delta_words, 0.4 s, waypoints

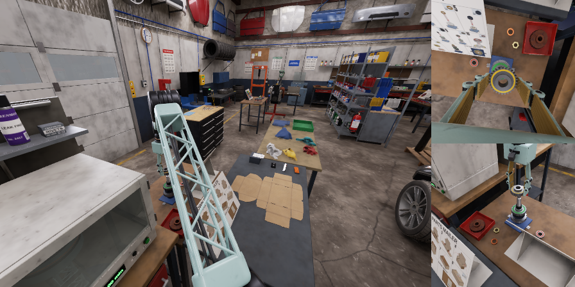R -377 707 1025, -1 100 -2, -37 -2 -93, 81. Camera 989, 0 43 90, 100 0 0

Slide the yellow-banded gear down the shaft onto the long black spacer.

R right 5 down 25 away 8 tipaway 1 cw 1 tipright 1 close 14
